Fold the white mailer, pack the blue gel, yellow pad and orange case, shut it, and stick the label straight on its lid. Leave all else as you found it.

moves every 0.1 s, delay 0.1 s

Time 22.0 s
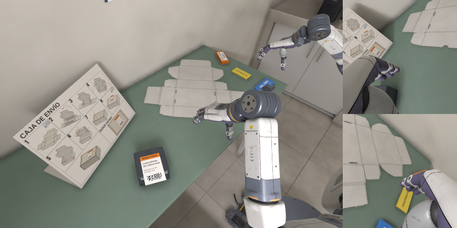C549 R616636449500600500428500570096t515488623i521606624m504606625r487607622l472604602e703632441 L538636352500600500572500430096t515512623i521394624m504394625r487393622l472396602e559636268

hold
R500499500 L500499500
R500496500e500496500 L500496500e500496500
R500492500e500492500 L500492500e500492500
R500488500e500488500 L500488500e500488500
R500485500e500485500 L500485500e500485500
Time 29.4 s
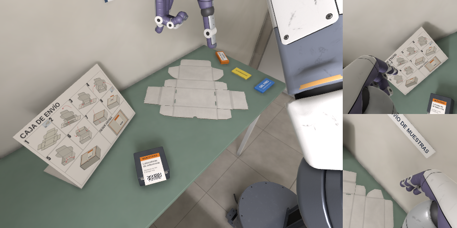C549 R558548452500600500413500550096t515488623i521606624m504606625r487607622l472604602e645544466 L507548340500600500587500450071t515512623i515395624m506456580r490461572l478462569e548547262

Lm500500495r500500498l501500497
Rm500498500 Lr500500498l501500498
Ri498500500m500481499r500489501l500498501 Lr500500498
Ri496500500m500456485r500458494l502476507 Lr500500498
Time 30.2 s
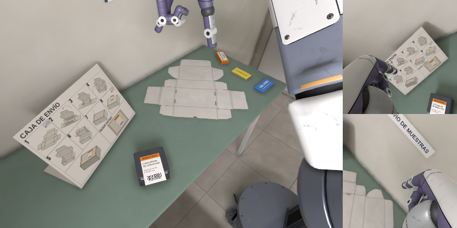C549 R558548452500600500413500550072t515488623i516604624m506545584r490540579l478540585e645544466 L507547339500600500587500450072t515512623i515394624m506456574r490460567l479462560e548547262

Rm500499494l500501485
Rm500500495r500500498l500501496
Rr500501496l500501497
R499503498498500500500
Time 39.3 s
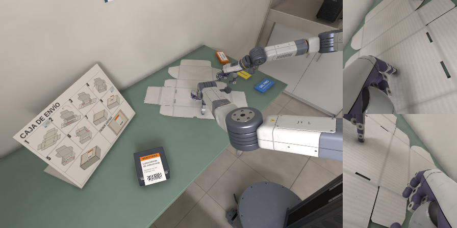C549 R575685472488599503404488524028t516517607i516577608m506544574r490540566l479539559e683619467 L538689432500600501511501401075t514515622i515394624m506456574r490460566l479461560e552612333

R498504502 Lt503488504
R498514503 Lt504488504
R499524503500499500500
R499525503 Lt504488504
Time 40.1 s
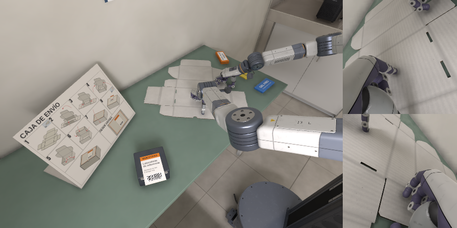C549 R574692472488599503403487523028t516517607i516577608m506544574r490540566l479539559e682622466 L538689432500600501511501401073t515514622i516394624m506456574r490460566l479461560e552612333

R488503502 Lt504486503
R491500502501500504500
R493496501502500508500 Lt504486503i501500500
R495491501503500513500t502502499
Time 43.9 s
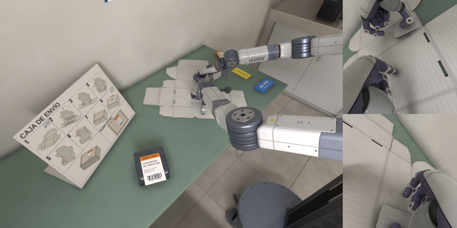C549 R543690474486599504404486523028t516517607i516577608m506544574r490540566l479539559e651623461 L538689432500600500511500401073t515513623i515394624m506456574r490460566l479461560e552612333

R509491504500493500500i501495500
R513488503499493500500t500503500i500495500
R517488501499494499500i500495500
R518490500499495499500i500495500 Lt504486504
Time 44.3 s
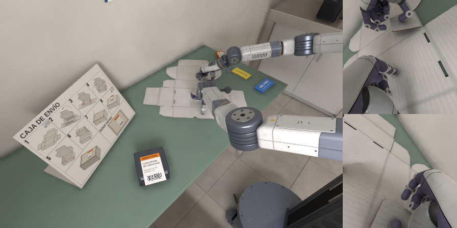C549 R545686475486599503402485517021t517521607i517571608m506544574r490540566l479539559e655620464 L538689432500600501511501401073t515513622i515394624m506456574r490460566l479461560e552612333

R517494500499495500500t501503500i501495500
R516497501499495500500t501503500i501495500
R513499501500495500500t501504500i501495500
R509500501500495499500t500504500i500495500
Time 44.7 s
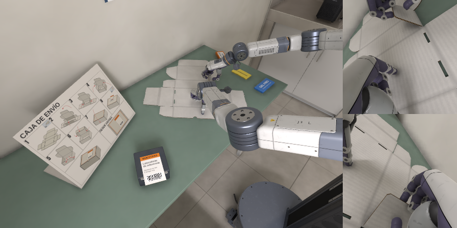C549 R553682474486599502402485510014t517525607i518565608m506544574r490540566l479539559e663617467 L538689432500600501511501401073t515513623i515394624m506456574r490460566l479461560e552612333

R506501501500496499500t500504500i500497500 L500504497
R504502501t500504500i500500499 L500483498
R503503501499499500500t500504499 L500463499t504487503e483478486
R504503501t500504500 L499448501502500500500t501497501i501500500e481469488
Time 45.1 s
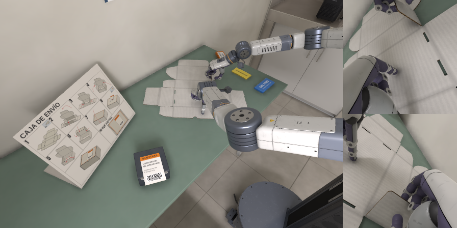C549 R557681474486599501401486504007t517530607i518562608m506543573r490540566l479539559e666616469 L538688431500600500511500401064t517505625i516396624m506456574r490460566l479461560e550611331

R503502496500495500500t500503500 L502451497501501500500t498509498i500498499
R500502487500486499500t500503500 L505460495t497511497i499497499
R494503481500478499500 L508471492500503499500t498509498
R490503481500475499500t500502500 L510479489500504499500
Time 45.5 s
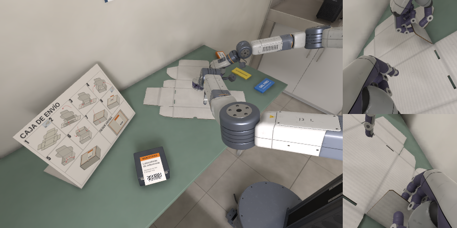C549 R558681473486599500401486496004t517534607i518563608m506544573r490540566l479539559e667615469 L539670431500600502510502401065t516508624i516398625m506456574r490460566l479461560e544601326

R489502483500475500500t500502500 L514486484500506500500
R488500484500474500500 L520490480500507500500
R488499487500475500500t500501498i500496498m500500499r500500499 L523495478500508500500
R488500490500475500500t501507494i502490495m500500497r500500497l500500498 L522499478500508500500
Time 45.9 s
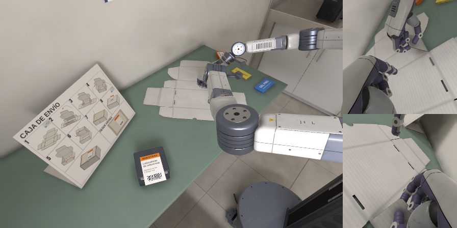C549 R554681465487599495408487464002t518536607i518563608m506543574r490540566l479539559e659617467 L544663425500600502503502400071t516512623i515395624m506456574r490460566l479461560e541598320

R487501492500475500500t502514490i503484491m500500497 L520502478500508499500e495497483
R487501493500474500500t501516491i503485492m500500497r500500497l501500497 L520502479499508499500
R489502493500474500500i501485492m500500497r500500497 L520501479499507500500
R491503493500474500500t501516492m500500497r500500497l501501498 L521501479500507500500
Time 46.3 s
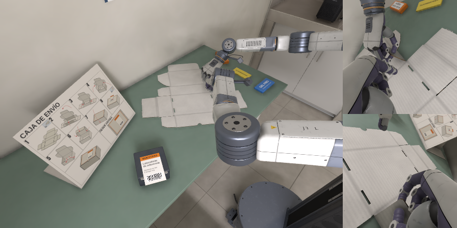C549 R549681462489599491425486435000t519538604i522557605m506544570r490540563l479539557e646618462 L553662417500600502492502400071t516512623i515395624m506456574r490460566l479461560e539596312

R494503493500474500500i501488494m500500497r500500497l500500498 L516502483500506500500
R497503492501474499500t504516491i502488495m500500497r500500497l500500498 L508502491
R502502492501477499500m500500497l500500498 L502501498
R505503492501481499500t504516490i502487494m500500497r500501498l500501498
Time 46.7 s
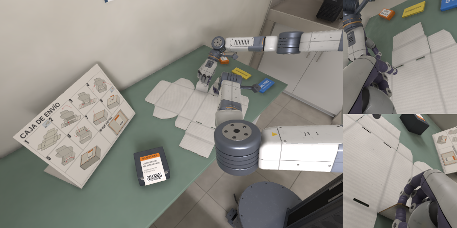C549 R547681458492599488451485414000t517540605i520555605m506544566r491540559l479540554e628614453 L559663410500600502485502401071t516512623i515395624m506456574r490460566l479461560e538597307

R506503495500488499500t504517489i503485491m500501498l500501498
R505503498500494499500
Rm500501499r499501499l500501499
hold
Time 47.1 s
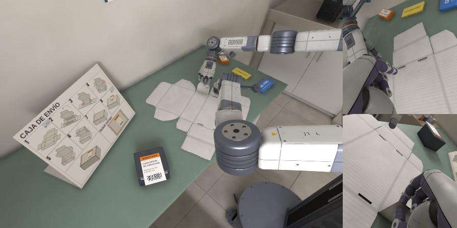C549 R548680456495599486468485406000t518541605i519555607m506545563r491541557l479541552e618610446 L559663411500600502485502401071t516512623i515395624m506456574r490460566l479461560e538597308

hold
Rr500501499
hold
hold
hold
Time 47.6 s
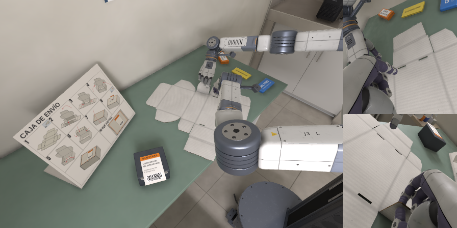C549 R548680456495599486468485406000t518541605i519555607m506545562r490543556l478541551e618610446 L559663411500600502485502401071t516512623i515395624m506456574r490460566l479461560e538597308

hold
hold
hold
hold
hold
hold
hold
hold
hold
hold
hold
hold
hold
hold
hold
hold
hold
hold
hold
hold
hold
hold
hold
hold
hold
hold
hold
Rt505517489r500501500
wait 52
Rt506517489i503485490
hold
hold
Rt504513493i502489494
R501503501t501504498i501497498
Rt499499500i499501500
Rt499496500i499503500
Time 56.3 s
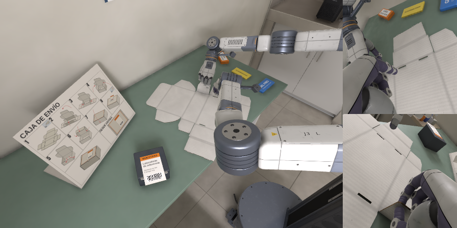C549 R548680456495599486468485406000t519541606i520555607m506545562r490543556l478541551e618610446 L559663411500600502485502401071t516512623i515395624m506456574r490460566l479461560e538597308

Rt499493500i499506500m500500501
Rt498480501i498519500m500499505r500500503l500499504
Rt498480501i498519500m500499506r500497506l500499503
Rt497486501i498513501m500500506r500499504l501498506
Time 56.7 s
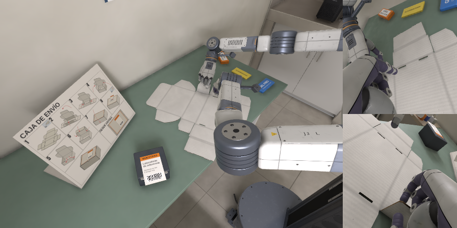C549 R548681456496599486468486406015t517526607i517569607m506544565r490543558l478541553e618610446 L559663411500600502485502401071t516512623i515395624m506456574r490460566l479461560e538597308

Rt499494500m500501505r500497504
Rt500498500m500501505r500498503l501499504
Rm500500505r500499503l500500502 L497504500500498499500
Rm500500506 L488517497500489499500
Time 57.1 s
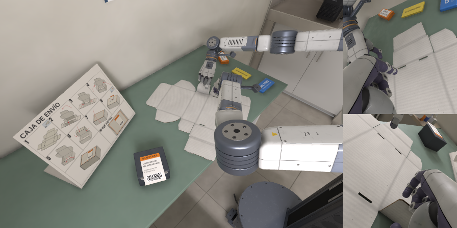C549 R548680456495599487468486406029t516517607i516577608m506545570r490539564l479539559e618610446 L559663411500600502485502401071t516512623i515395624m506456574r490460566l479461560e538597308

R500500500m500500506r500501501 L480531494500481500500
R501487500m500500506r500501501 L480540493500481500500
R503473500m500499506e533500529 L485539496500486500500
R512470499501503500500m500499501r500500501 L492536498500492500500
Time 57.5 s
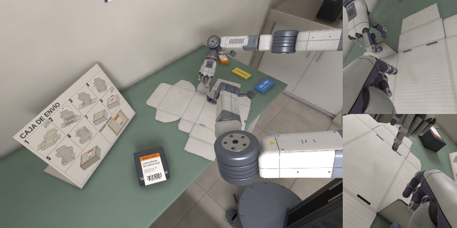C549 R548677456496599487468486406029t516517607i516577608m506544577r490540565l479539559e621610449 L553674408501600502506502400071t516512623i515395624m506456574r490460566l479461560e540603305

R524479496500506500500m500499497 L498534500
R536490493500510500500m500500496 L501530500e507514505
R546496491500512500500 L501525500e505510505
R555502488500514500500 L500520499
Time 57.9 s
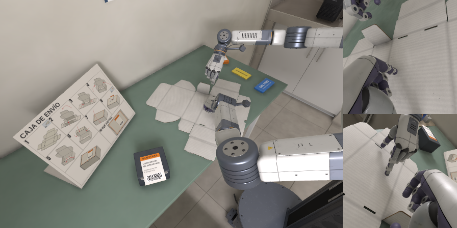C549 R558670455495599489459487409028t516517607i516577608m506544575r490540566l479539559e641612462 L552687408501600502511502401071t516512623i515395624m506456574r490460566l479461560e543611306

R560504487500515500500 L500519499
R561504486500516500500 L500519499
R559505486499515500500e574483509 L500519497t500497501
R551510488499513500500 L499518496500500500500i501499500
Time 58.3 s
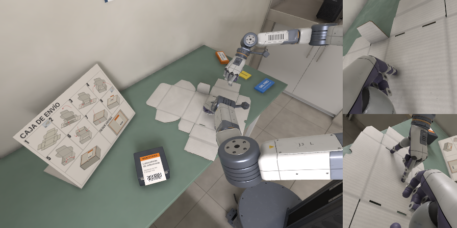C549 R579671451493599491444488418028t516517607i516577608m506544574r490540566l479539559e672613471 L552689409500600502511502401074t514516622i514395624m506456574r490460566l479461560e544613308

R540519492499511499500 Lt501495502
R526528495499507499500 Lt502494502i502499500
R512536498 L499518496
R502536501500501500500 Lt502493502i502498499
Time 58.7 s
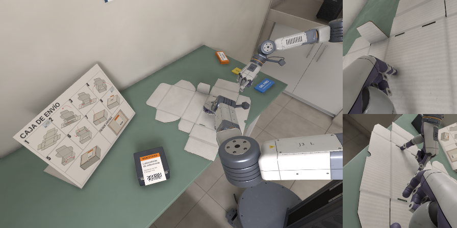C549 R597678447491599491432488428028t516517607i516577608m506544574r490540566l479539559e691607472 L552689409500600501511501401074t514515622i514395624m506456574r490460566l479461560e544613308

R498524501 Lt502492502
hold
Lt502491502i502497499
R498501502 Li502497499
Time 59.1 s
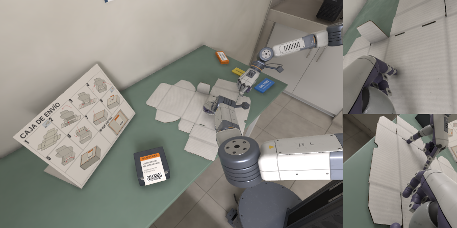C549 R597686447491599492431488428028t516517607i516577608m506544574r490540566l479539559e691611470 L552689409500600501511501401073t514514622i515395624m506456574r490460566l479461560e544613308

Lt502493502
Lt502494501i502498500
hold
Lt502494501
Li502500500
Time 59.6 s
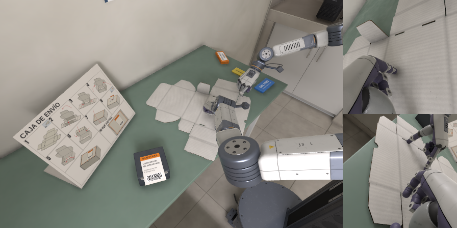C549 R597686447491599492431488428028t516517607i516577608m506544574r490540566l479539559e691611470 L552690409500600501511501401074t515514622i515393623m506456574r490460566l479461560e544613308

R498509502 Lt502494502
R498519503 Li502501501
R498524503 Li502501501
R498519503
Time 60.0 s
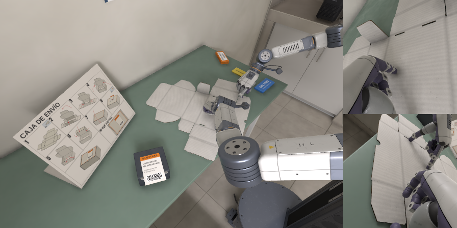C549 R597690447491599492431488428028t516517607i516577608m506544574r490540566l479539559e690613470 L552690409500600501511501401074t515515622i515394623m506456574r490460566l479461560e544613308

R497511500
R496505496 Lt502493501i502500500
R494505493
R493505492499499500500 Lt503494501
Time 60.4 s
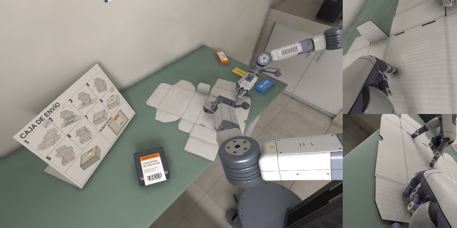C549 R597692447491599492431488428028t516517607i516577608m506544574r490540566l479539559e689615469 L552690409500600501511501401074t514514622i515393623m506456574r490460566l479461560e544613308

R495502494497499501500 Lt503493502i502502501
R497499496494499504500 Li502503501
R497494497490500508500 Lt503493502
R497489497488500511500t502503499
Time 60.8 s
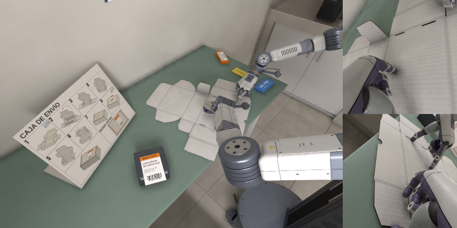C549 R596692445490599490432486428030t515515607i516577608m506544574r490540566l479539559e689616469 L552690409499600501511501401074t515515621i515393623m506456574r490460566l479461560e544613308

R497486497486500513500e513505494 Li502503501
R497484496486500513500t503504498
R495484493489500510500t503505498
R493485489t502505498 Li501506502
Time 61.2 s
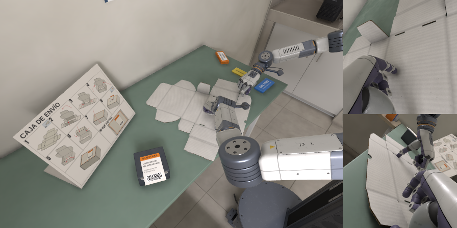C549 R596686445473592473437462433030t515515607i516577608m506544574r490540566l479539559e694617467 L552690409499600501511502401075t515515621i516393623m506456574r490460566l479461560e544613307

R490486485t502505498 Li501507502
R488486482 Li501509503
R487489479 Li501511503
R486493476 Li502513504
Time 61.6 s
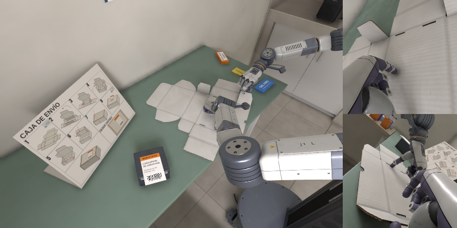C549 R595678441471591471438459434026t517519606i516577608m506544574r490540566l479539559e695616467 L552690409499600502510502401075t514515621i515394623m506456574r490460566l479461560e544613307

R485499475 Lt505492502i502514504
R485504474t499498501 Li502515504
R485511474501500498500t499495502e487506500
R485517475505500494500t498492503
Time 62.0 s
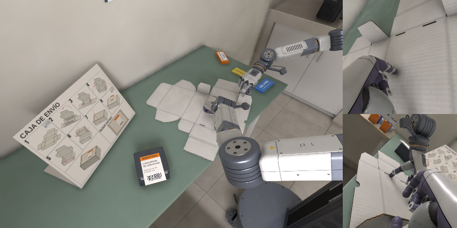C549 R591676431471591471438459433023t518523605i516577608m506544574r490540566l479539559e694616468 L552689409499600502510502401074t514515621i516395624m506456574r490460566l479461560e544613308

R484515477508500492500t499495501
R486516479510500490500
R489518482510500490500t499498500
R490520485509500490500 Li500513503
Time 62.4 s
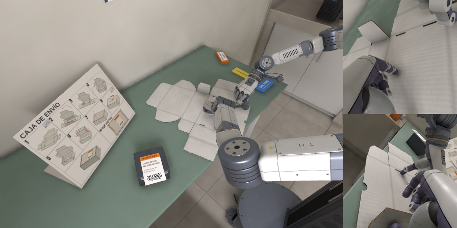C549 R586682422482597481434474430029t516516607i516577608m506544574r490540566l479539559e685617469 L552689409499600502510502401074t515516621i516395624m506456574r490460566l479461560e544613307

R492521490507501493500
R494520494505501496500
R496515497502500498500t500500499
hold
